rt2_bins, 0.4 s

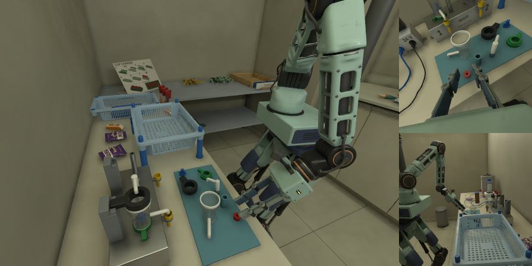R 314 322 61, 72 -7 -69, -10 -100 0, 37. Base. Camera 515 655 509, -15 -86 -49, -99 16 3

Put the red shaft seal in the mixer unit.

0 128 128 125 129 129 128 186 128 128 128
